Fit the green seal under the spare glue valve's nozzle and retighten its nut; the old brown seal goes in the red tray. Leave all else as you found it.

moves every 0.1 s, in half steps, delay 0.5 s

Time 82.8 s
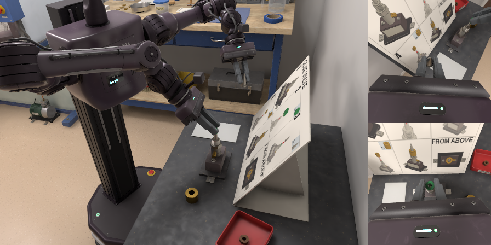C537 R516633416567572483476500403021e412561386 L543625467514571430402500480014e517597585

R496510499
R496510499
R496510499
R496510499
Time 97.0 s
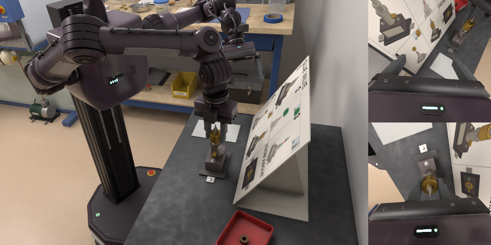C537 R515642416500600500576500435035e440558409 L543625467514570430402500480110e517597585

R497502500501608498500e504506498
R497502500503608500500e504506498
R496502499502606501500e504504501
R496502499500606500500e503504500
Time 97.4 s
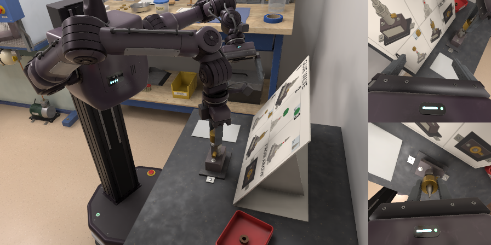C537 R515642416500600500506500400035e440558409 L543625467514570430402500480110e517597585

R497502500500608500500e502504501
R497502500500608500500e503504503
R497502500500606500500e503506500
R496502499500606500500e504506498
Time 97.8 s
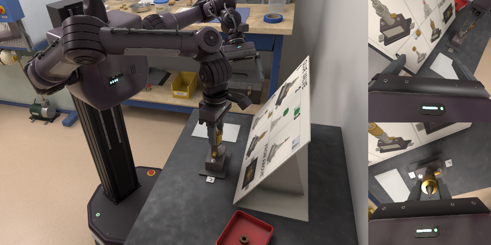C537 R515642416500600500432500426035e440558409 L543625467514570430402500480110e517597585

R496502499500608500500e502502501
R496502499500608500500e503502503
R497502500500606500500e503504503
R497502500500606500500e504506501
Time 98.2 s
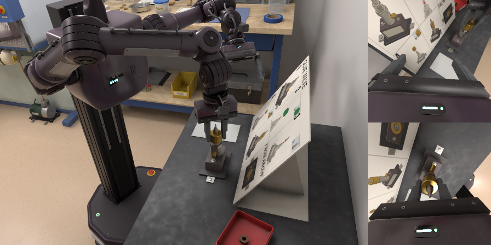C537 R515642416500600500400500498035e440558408 L543625467514570430402500480110e517597585

R497502500500606500500e504506501
R496502499501606498500e503504500
R496502499501606498500e502500501
R496502499502608501500e505500504
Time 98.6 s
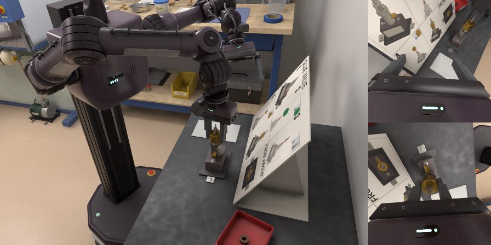C537 R515642416500600500437500577035e440558408 L543625467514570430402500480110e517597585

R496502499502608501500
R497502500500598500500e506520492
R497502500500562500500
hold
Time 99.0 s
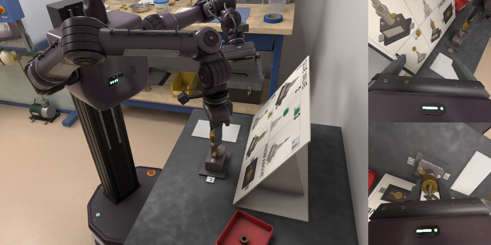C537 R515642416501600500501500600035e440558408 L543625467514570430402500480110e517597585

L497498500
hold
R497498500
hold
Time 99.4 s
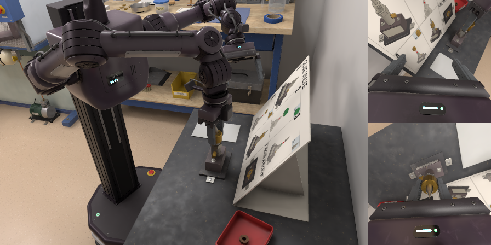C537 R515642416500600500564500577035e441560407 L543625467514570430402500480110e517597585

hold
hold
R497498500500500500510
R497498500500500500508
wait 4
R496500499500498500500
R494500500501462498500
R494502500501418498500
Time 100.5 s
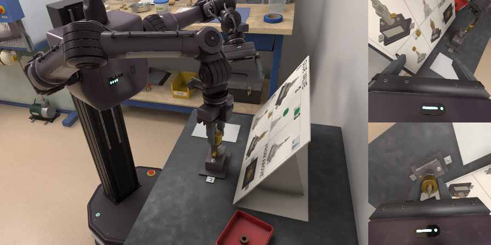C537 R515642416500600500564500577038e441560407 L543625467514570430402500480110e517597585

R494500500500396500500e499478520
R496498502500392500500
R497498500500390500500
R497500500498390499500e498478524
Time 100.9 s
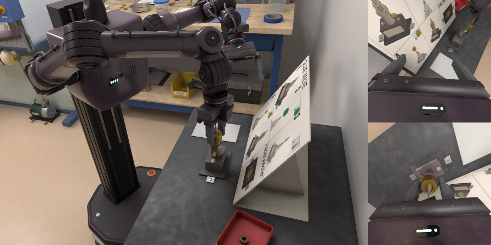C537 R515642416500600500561500580043e440560407 L543625467514570430402500480110e517597585

R497498500498390499500
R494498500500390500500
R494498500501390498500
R497498500501390498500e501490514
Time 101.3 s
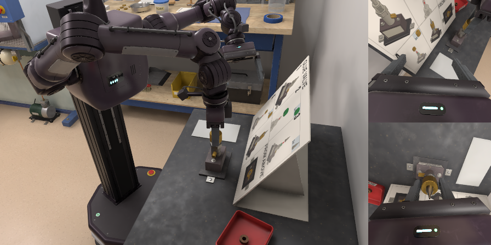C537 R515642417500600501487499599043e439555411 L543625467514570430402500480110e517597585

R497498500500390500500e505500507
R497498500498392499500e505502504
R497500500498390499500e502502504
R496498499500390500500e503504503
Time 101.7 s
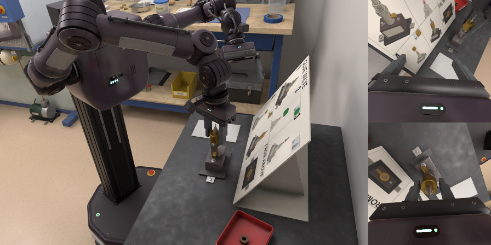C537 R515643417500600501418500557043e438550415 L543625467514570430402500480110e517597585

R497498500501390498500e504504501
R497498500501390498500e503502503
R496498499498392499500e505502504
R496498499498390499500e504504501
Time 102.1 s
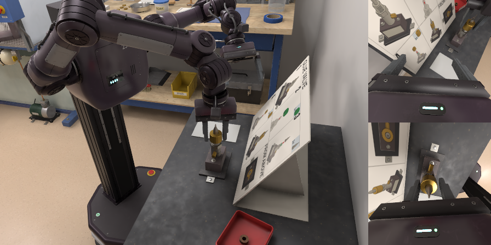C537 R515643417500600500406500467043e438549416 L543625467514570430402500480110e517597585

R497498500500390500500e505502504
R497500500500390500500e505502504
R497498500500390500500e504502501
R494498500500390500500e503502503
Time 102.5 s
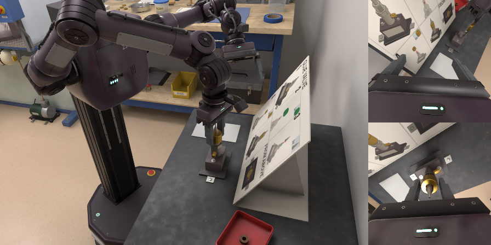C537 R515642417500600501452500412043e438549417 L543625467514570430402500480110e517597585

R497498500501390498500e503502503
R497500500500390500500e504504501
R496498499500390500500e504504501
R497500500500394500500
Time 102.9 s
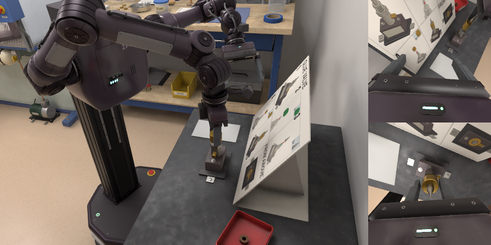C537 R515642417500600500543500410043e438549417 L543625467514570430402500480110e517597585

R497498500500428500500
R496498502500472500500
hold
R496500499501500498460
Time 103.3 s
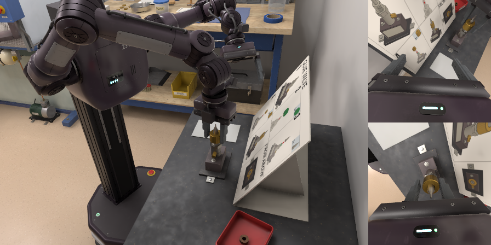C537 R514642417500600500592500462043e438549417 L543625467514570430402500480110e517597585

R496498499501500498460
R497498500500500500460
hold
R492498501500502500490
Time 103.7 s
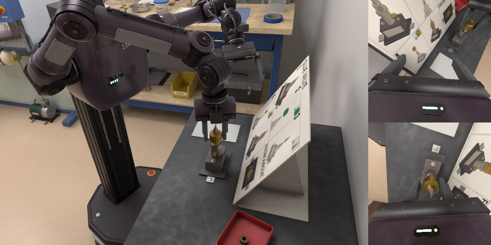C537 R514642417500600500600500503043e437547419 L543625467514570430402500480110e517597585

R492498501500502500490
R492498501500504500490
R492498501500538500500
R492500501500582500500
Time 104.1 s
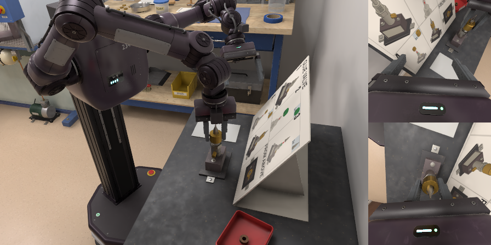C537 R515642417500600500600500504035e437547419 L544625467514570430402500480110e517597585

R492500501500606500500
R490500499500612500500
R490500499502612501500
R489500501502612501500
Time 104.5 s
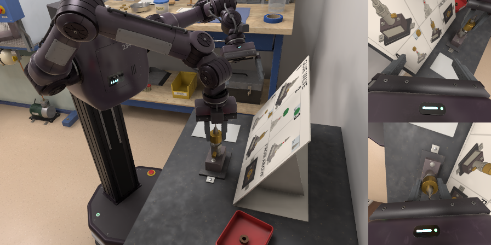C537 R515642417500600500600500499035e437548418 L544625467514570430402500480110e517597585

R489500501500612500500
R487500503502612501500
R487500503502612501500e509520489
R487500503502612501500e507510498
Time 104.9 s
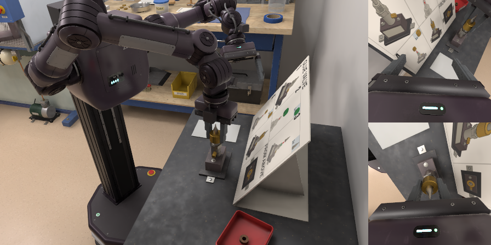C537 R515642417500600500571500429035e439553413 L544625467514570430402500480110e517597585

R489500504502612501500e507508501
R489500504502612501500e506506502
R488500505502612501500e504506501
R488500505502612501500e504508498
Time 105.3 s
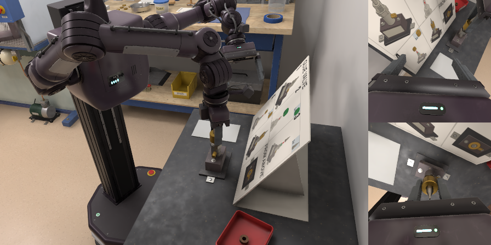C537 R515642416500600500495500400035e440558408 L544625467514570430402500480110e517597585

R488500505503612500500e504506498
R489500507503612500500e503502503
R491500505503612500500e504504501
R491500505503612500500e504506498
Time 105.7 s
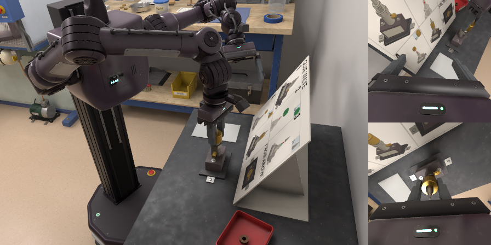C537 R515642416500600500423500437035e440558408 L543625467514570430402500480110e517597585

R492500506503612500500e503504500
R492500506503612500500e502502501
R493500505503610500500e503504500
R493500505501610498500e503506497
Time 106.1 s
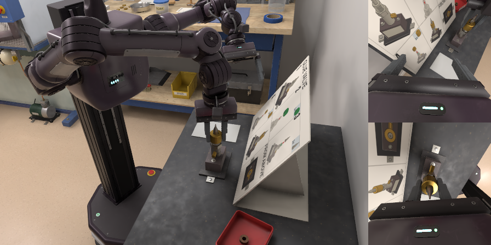C537 R515643416500600499401500515035e440558408 L543625467514570430402500480110e517597585

R493498505501612498500e504506498
R493498505503612500500e504506498
R493500502503612500500e504506498
R493500502501608498500
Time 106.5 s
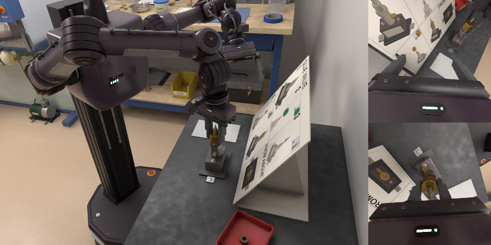C537 R515643416500600500445500584035e440558408 L543625467514570430402500480110e517597585

R493498502501574498500
R493498502502530501500
R493498502502508501500
hold
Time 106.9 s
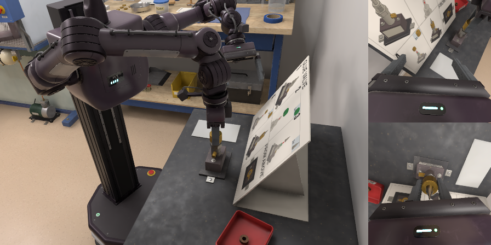C537 R515643416500600500535500593035e440558408 L544625467514570430402500480110e517597585

R497498500500500500500
hold
hold
hold
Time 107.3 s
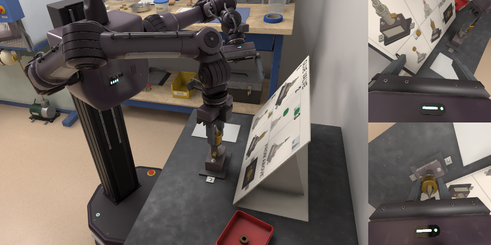C537 R515643417500600500564500577035e440561406 L543625467514570430402500480110e517597585

R496498499500500500510
R496498499500500500508
hold
hold
